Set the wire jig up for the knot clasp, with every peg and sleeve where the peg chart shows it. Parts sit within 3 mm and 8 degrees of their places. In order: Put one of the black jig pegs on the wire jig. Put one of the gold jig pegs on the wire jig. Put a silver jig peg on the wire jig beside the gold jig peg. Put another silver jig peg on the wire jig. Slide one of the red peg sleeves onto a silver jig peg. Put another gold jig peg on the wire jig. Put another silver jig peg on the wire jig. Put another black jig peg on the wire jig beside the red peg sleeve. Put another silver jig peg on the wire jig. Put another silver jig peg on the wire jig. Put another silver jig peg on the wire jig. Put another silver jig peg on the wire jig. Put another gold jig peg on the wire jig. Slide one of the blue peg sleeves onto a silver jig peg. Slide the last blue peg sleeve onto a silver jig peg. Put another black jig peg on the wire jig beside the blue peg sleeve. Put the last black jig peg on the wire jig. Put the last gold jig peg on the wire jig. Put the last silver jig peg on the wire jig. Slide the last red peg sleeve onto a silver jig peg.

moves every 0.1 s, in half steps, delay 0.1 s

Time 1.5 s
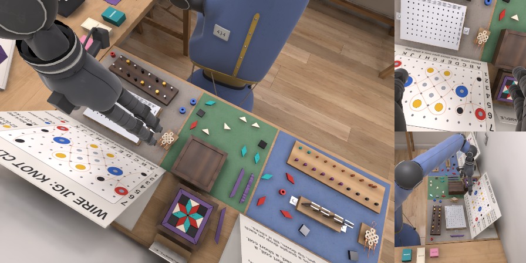C570 R462595291501600500594499466153t500408677i515590678m485590678e430507401

R503498501
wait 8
Rt500501500i500499500m500499500
R502504503497504499500t500509500i500491500m500491500
R503514505496510498500t500512500i500488500m500488500
R502528508494518497500t500511500i500489500m500489500
R502540511491526496500t500509499i500490499m500490499
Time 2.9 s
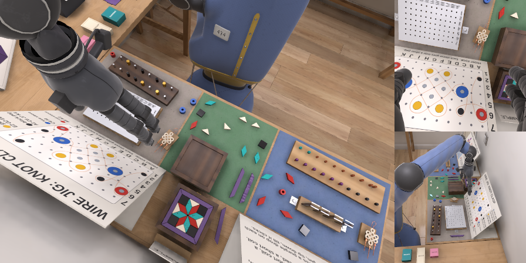C570 R462596292501600498593498463144t500416677i515582679m485582679e427509401

R503548512490530494500t500507500i500489500m500489500
R504552514490530494500t500506500i500489500m500489500e432544514
R504552514488532495500t500506500i500489500m500489500
R505550513486532496500t500507500i500489500m500489500
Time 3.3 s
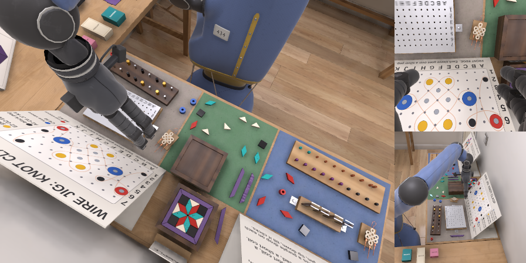C570 R462607294503600491583492445121t500426677i515569678m485569678e413517404

R503550512486532496500t500507500i500489500m500489500
R503550512487530498500t500508500i500489500m500489500
R504550514489530497500t500508500i500488500m500488500e464530510
R504544511490526499500t500509500i500488500m500488500
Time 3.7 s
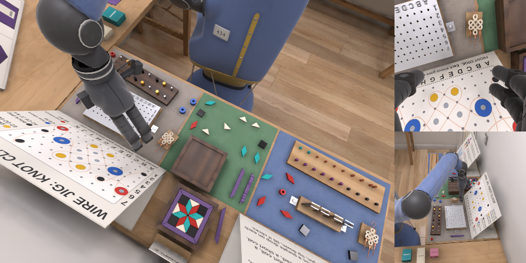C570 R462618296502598481567485427100t500434677i515556678m485556678e403525406

R503532510491520501500t500509500i500488500m500488500
R502520508493514500500t500509500i500488500m500488500
R503508505t500509500i500488500m500488500
Rt500510500i500488500m500488500
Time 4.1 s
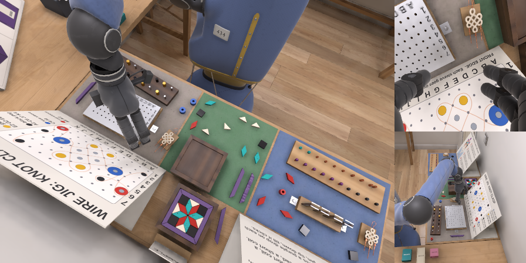C570 R462626297499597475554479419076t500444677i515543678m485543678e399529408

Rt500511500i500487500m500487500
R503498501t500512500i500487500m500487500
Rt500512500i500487500m500487500
Rt500513500i500488500m500488500
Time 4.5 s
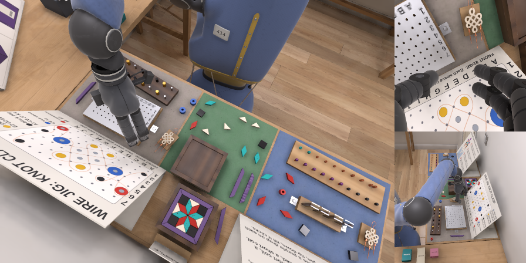C570 R462627298499597475554479419049t500457677i515528678m485528678e398529408

R503496501t500513500i500494500m500494500
Rt500513500i500496500m500496500
R504496502t500513500
Rt500502499i500497499m500497499
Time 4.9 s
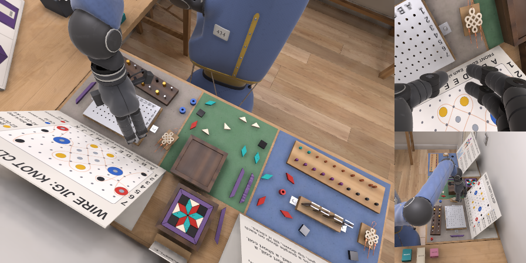C570 R462626297499597475554479419024t500472677i515518679m485518679e398529408

Rt500502498i500496498m500496498
Rt500502499i500499499m500499499
Rt500507499i500498499m500498499 B499502497
B498509489
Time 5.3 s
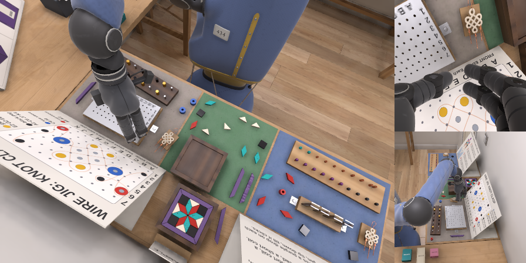C570 R462626298499597475554479419015t500478676i515515677m485515677e398529408

B496519477
Ri500499500m500499500 B493530464
Rt500498501i500501501m500501501 B492539453
Rt500498501i500502501m500502501 B491547443
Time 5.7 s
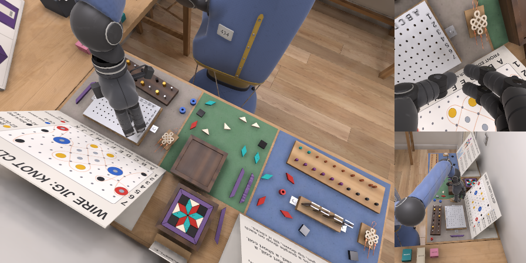C570 R461626303498597475549479415008t500484675i515514677m485514677e405529417

B489553435
B488559429
B488563424
B488564423
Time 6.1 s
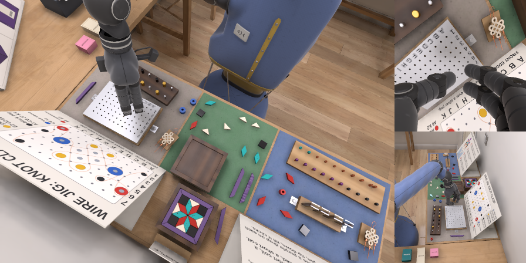C570 R460626319493597476532479408012t500482676i515516678m485516678e426529441

B488565422
B489563425
B489558430
B489553436
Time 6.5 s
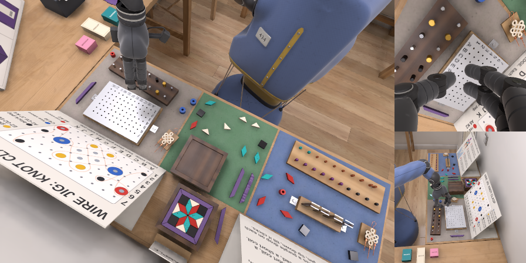C570 R463626338488597478510479403012t500482676i515516678m485516678e457529465

B491546444
B492539453
B494529465
B496519478
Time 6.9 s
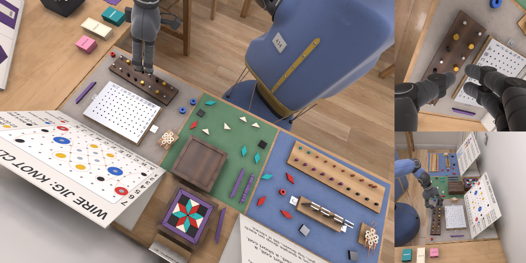C570 R468626351484597480493479402012t500482676i515516678m485516678e484529478

B498508490
hold
hold
hold
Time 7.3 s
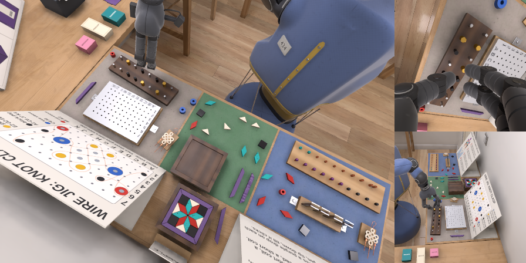C570 R469627355483597481489479403012t500482676i515516678m485516678e491529480

R506496496502500501500
hold
hold
hold
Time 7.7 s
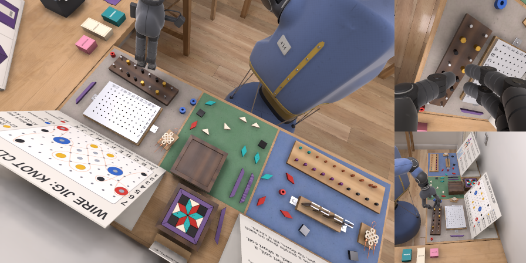C570 R469626354483597482489480403012t500482676i515516678m485516678e491529479

R504510499
R506526496
R506546494
R506558494e476522491
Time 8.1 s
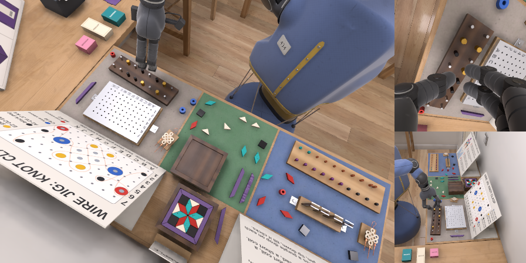C570 R469629354483597482489480403012t500482676i515516678m485516678e489530479

R506552494e479520494
R506534496497502501500e484516498
R505516498e489512502
hold
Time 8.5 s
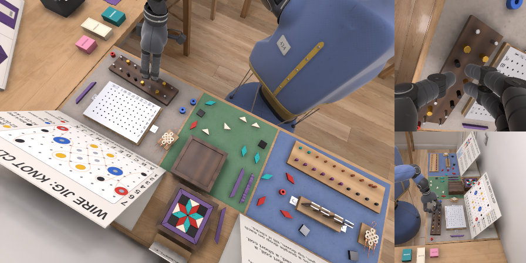C570 R470640353483597481489479403012t500482676i515516678m485516678e485533476

hold
hold
hold
R502512501
R504528501
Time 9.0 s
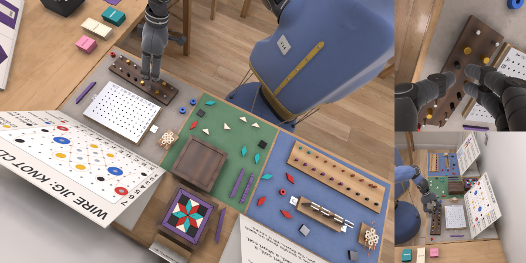C570 R470641353483597481488479403012t500482676i515516678m485516678e485533476

R502528501
R503516499
R504506499
hold
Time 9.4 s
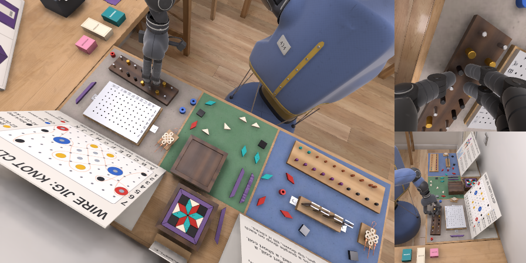C570 R470646353483597481488479403012t500482676i515516678m485516678e482536475

hold
Rt500500501
Rt500503501i500496500m500496500
Rt500504500
Rt500505500i500495500m500495500
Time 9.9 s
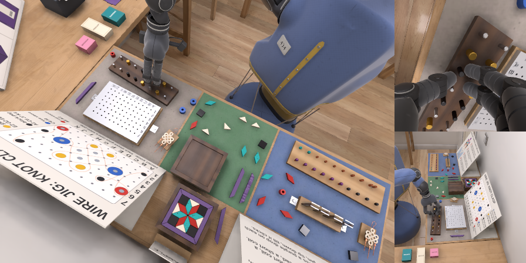C570 R470647353483597481488479403007t500484677i515514678m485514678e482536475

Rt500505500i500495500m500495500
Rt500504500i500500501m500495500
Rt500499500m500495500
Rt500502498i500497498m500499499
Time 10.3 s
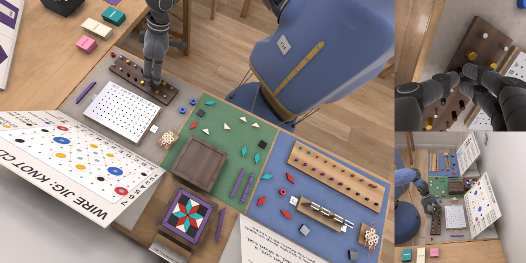C570 R470647353483597481488479403001t500488677i515513679m485509678e482536475

Rt500503498i500495497m500500499
R503496499t500505499i500494498m500500499
R503484499t500504499
R501472498
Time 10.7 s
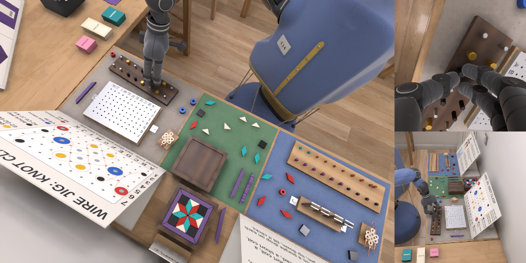C570 R470646353483597481488479403000t500488676i515512678m485508677e482536475

R501464490e511486498
R500466477e510482483
R494470447e502482452
R488478421e495486426
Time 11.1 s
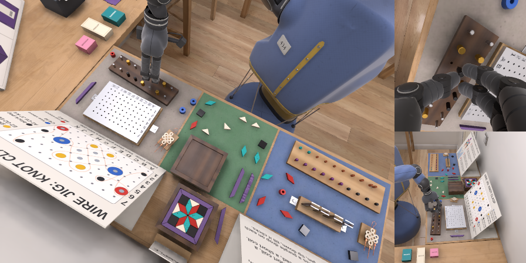C570 R470640349483597481488479403000t500488676i515512679m485508677e485533474

R488488404e491488407
R488496402e489494405
R490504409
R492512423499498502500
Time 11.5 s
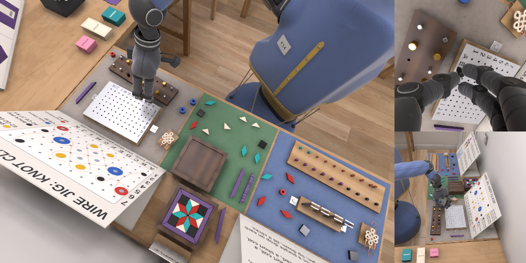C570 R467638329483597482488480403000t500488676i515512679m485508677e484529455

R494518451
R499520478
R501512496
hold
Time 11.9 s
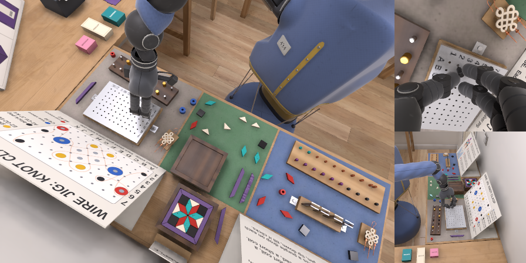C570 R465642321483597482489480403000t500488676i515512679m485508677e482531443

R503498499
hold
hold
hold
R504500499
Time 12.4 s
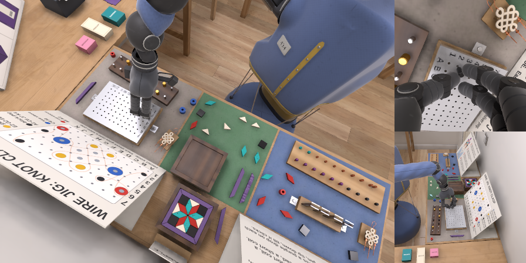C570 R465642320483597481489479403000t500488676i515512679m485508677e481531443

R504502499
R503504499
R502504501
R502502501
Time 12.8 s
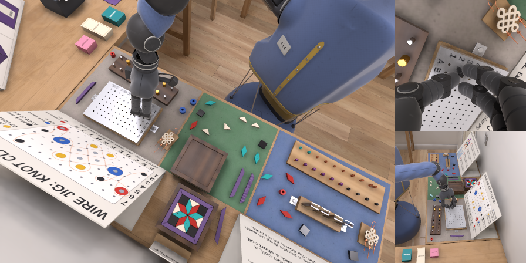C570 R466644320483597481489479403000t500488676i515512679m485508677e481532443

hold
R503498499
hold
hold
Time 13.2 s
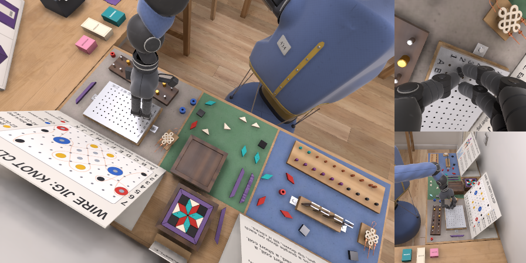C570 R466644320483597481489479403000t500488676i515512679m485508677e481532443

R503500499t500502499i500496498
R503502499t500501500i500499500
Rt500499500i500501500m500501500
Rt500498500i500502500m500503500
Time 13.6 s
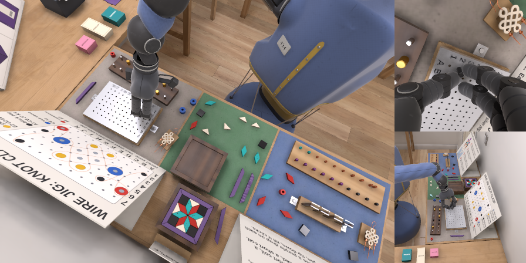C570 R466645320483597481489479403000t500488677i515512679m485508677e480532443

R502488501t500496500i500503500m500504500e505496504
R503476503t500495500i500504500m500505500e510490508
R510470519t500494500i500505500m500507501e510490525
R518472540t500496500m500506501e507494545
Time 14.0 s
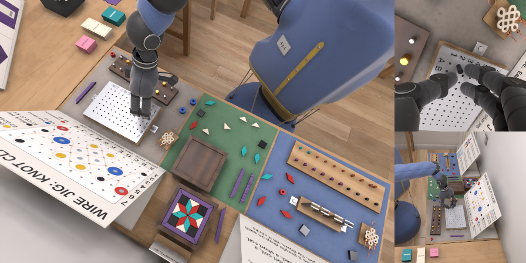C570 R466642321483597481489479403008t500484677i515516679m485512677e482531443

R524482570500502500500i500502499m500505501e506498572
R527494586e505504587
R525506573e500510570
R518512545e495512543
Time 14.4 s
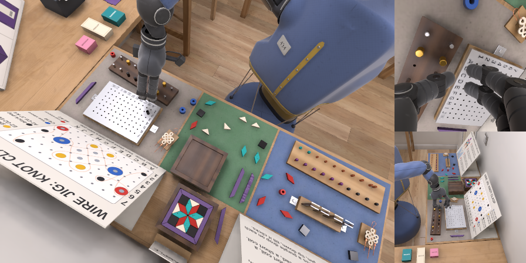C570 R471640338482596480489478403015t500481677i515518678m485517678e484530461

R508510518m500501500e496508518
hold
hold
hold
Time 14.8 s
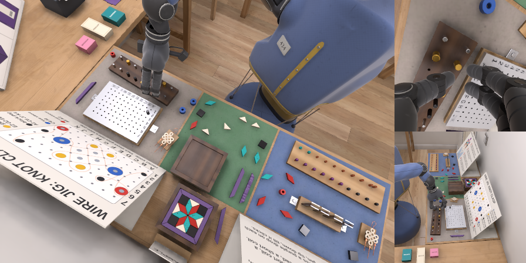C570 R471641340482597481488479403016t500481677i515518678m485518678e484531463

R504496499
hold
hold
R504496499
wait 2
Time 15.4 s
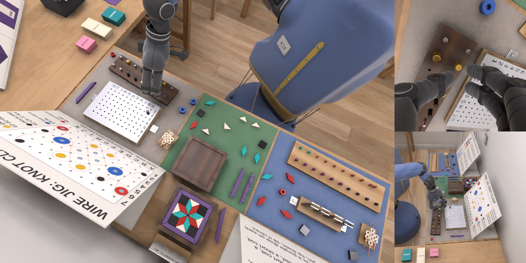C570 R472641340482597481488479403016t500481677i515518678m485518678e484531463

hold
R503514499
R503526499
R501526498
R502516501
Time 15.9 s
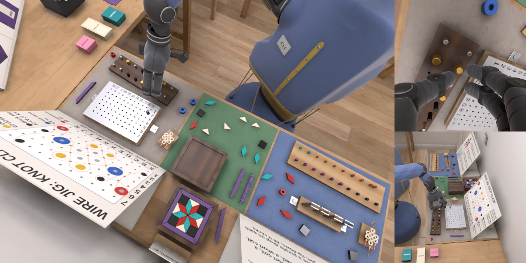C570 R472644340482597481488479403016t500481677i515518678m485518678e483532462

R504506501
hold
hold
hold
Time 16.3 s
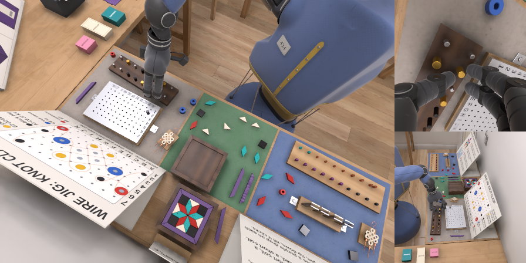C570 R472647340483597481488479403015t500481676i515518678m485518678e482533462

hold
R501500498t500499500
hold
R501500498
Rt500499501
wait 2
Rt500504500i500495500m500495500
Rt500505500
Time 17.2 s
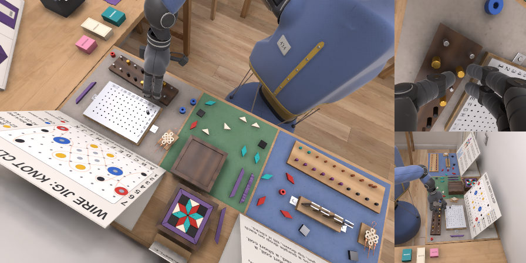C570 R472647340483597481488479403015t500481676i515518678m485518678e481533461

hold
Rt500504500i500495500m500495500
Rt500499500i500499500m500495500
Rt500499500m500495500
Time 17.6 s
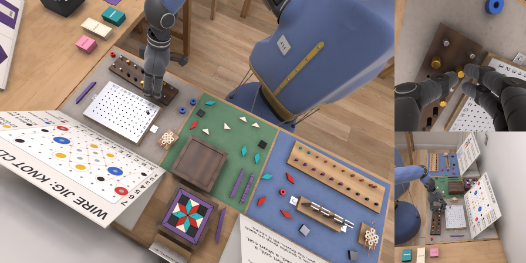C570 R472647340483597481488479403005t500486677i515514679m485511678e481534461

Rt500501500i500499500m500498500
Rt500504499i500496499m500499499
Rm500499499
Rt500504499i500495498
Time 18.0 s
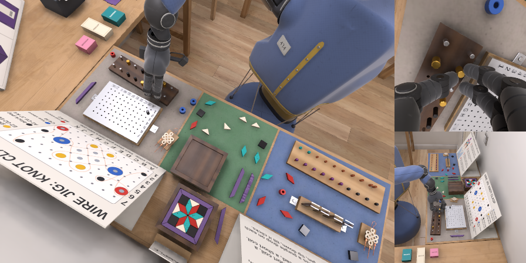C570 R472647340483597481488479403003t500486676i515514679m485509678e481534461

R503490499
R503478499
R497464497e510488508
R488456492e513486505
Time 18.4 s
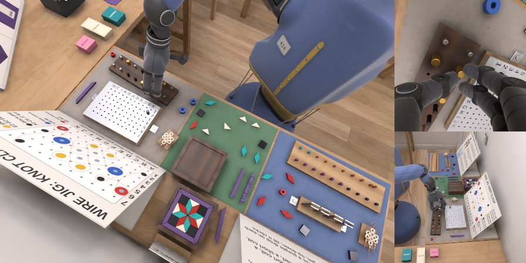C570 R472644340482597481488479403002t500487676i515513678m485508677e482533462

R468460478e506492489
R438470461e494500470
R422488451e484508456
R424508452e477516451
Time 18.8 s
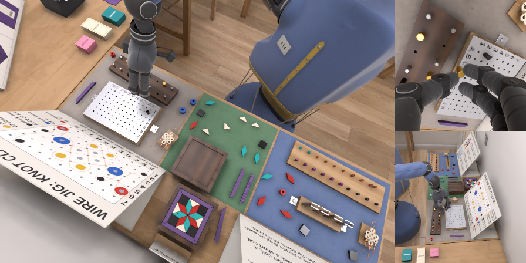C570 R462637334483597481488479403002t500487676i515513678m485508677e484530459

R444522465e477520462
R473526482e481520481
R494520494e487516495
R500508500e491510501
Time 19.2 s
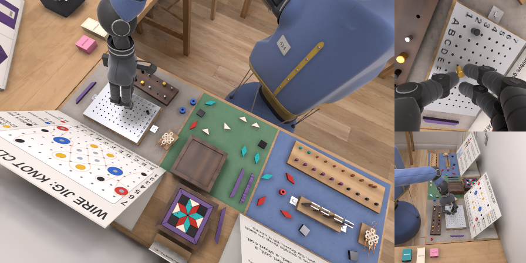C570 R451642328483597481488479403002t500487676i515513678m485508677e480534450

Re495506502
R504500499
hold
hold
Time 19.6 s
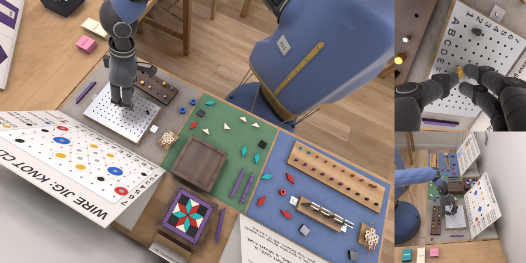C570 R451643328482597481488479403002t500487676i515513678m485508677e479534450

R502498501
R502500501
R502502501
R503502499
R503502499
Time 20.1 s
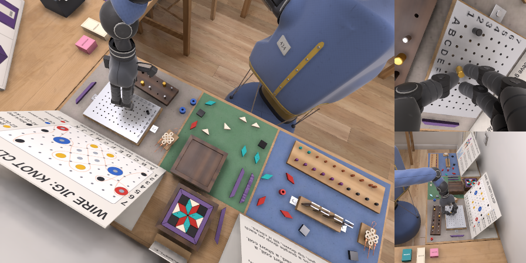C570 R451643328482597481488479403002t500487676i515513678m485508677e479535450

hold
hold
hold
R503502499t500502499i500498499
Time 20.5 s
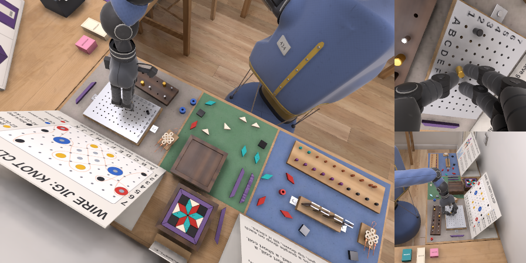C570 R451644328483597481488479403002t500487676i515513678m485508677e479535450

R503504499t500501500i500499500
R502502501t500498500i500502500m500502500
Rt500497500i500503500m500503500
R503490499t500496500i500504500m500505500
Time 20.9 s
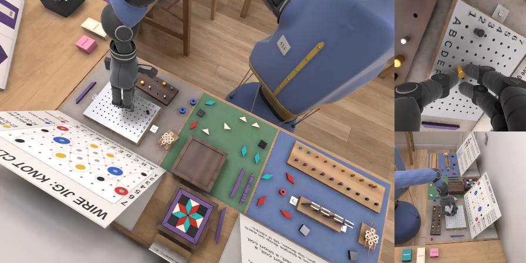C570 R451645328483597481488479403004t500486677i515515679m485509677e478535450

R502480501t500495500i500504500m500507501
R500472511i500502500m500507501
R494472528e508492531
R487478555e508498556
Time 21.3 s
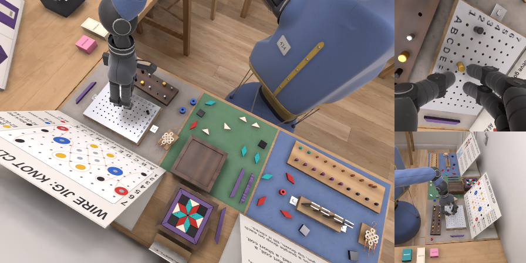C570 R451641330482597481488479403014t500481677i515519679m485516678e479534452

R479486577e500514578
R474494591e482544593
R472498596e483550596
R471498598e496538594
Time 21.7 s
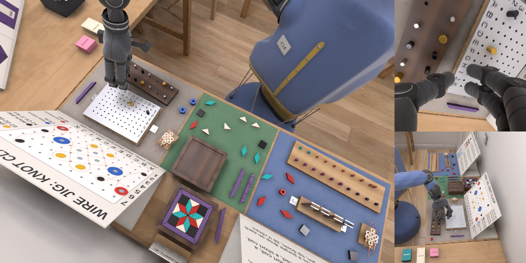C570 R445639347482596480489478403016t500480677i515519679m485518678e479537468

R472496596e507528587
R476498591e512526581
R477504583e510528572
R482508562e505524553
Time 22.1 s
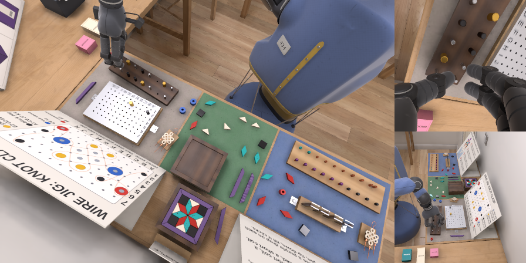C570 R439639367482596480489478403016t500480677i515518679m485518678e480544488

R489510536e500518530
R496506516e498510512
Re499506504
hold
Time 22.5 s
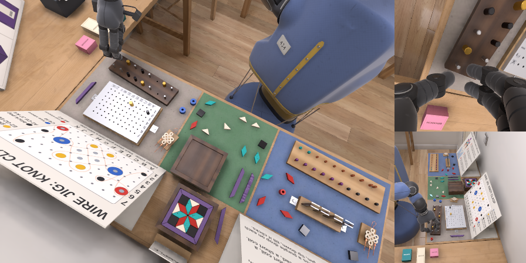C570 R436641375482597481489479403016t500480677i515518679m485518678e481548496

hold
R503512499t500503500i500496500m500497500
R503526499t500503499i500497499m500497499
R503526499t500503500m500497500
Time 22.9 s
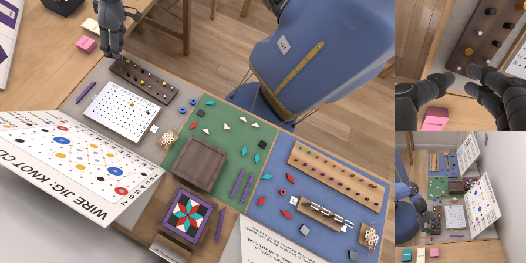C570 R436643375482597481488479403013t500481677i515517679m485517678e481548496

R503516499t500502499i500497499m500498499
Rt500499500i500501500m500501500
Rt500502499i500498499m500498499
Rt500500501i500500501m500500501
R502498501
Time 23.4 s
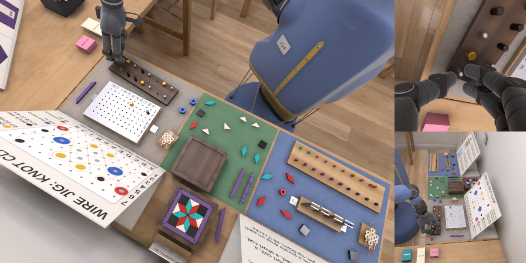C570 R436647375482597481488479403008t500484676i515514677m485514677e479550495

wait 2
R503498499t500504501i500494500m500494500
Rt500504500
Rt500505500i500494499m500494499
Rt500501499i500498499m500498499
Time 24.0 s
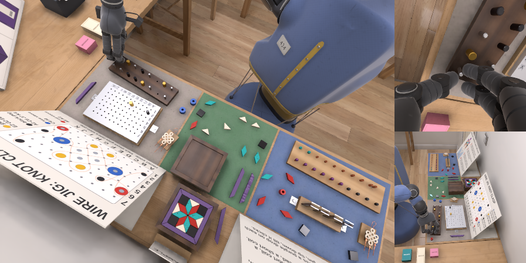C570 R436647375482597481488479403002t500487677i515511679m485511679e479550496

R503490499t500503498i500497498m500498498
R503478499t500503498e506492502
R503466492t500504499i500497499e508486496
R507460479m500499500e505482485
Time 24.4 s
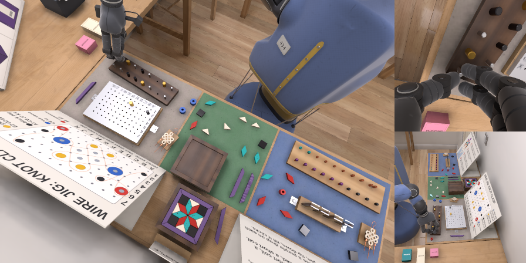C570 R436645375482597481488479403000t500489676i515510678m485508677e480549496

R512466453e499478461
R515474423t500502499i500496498e490472433
R519486400e484474414
R522492391e482478407
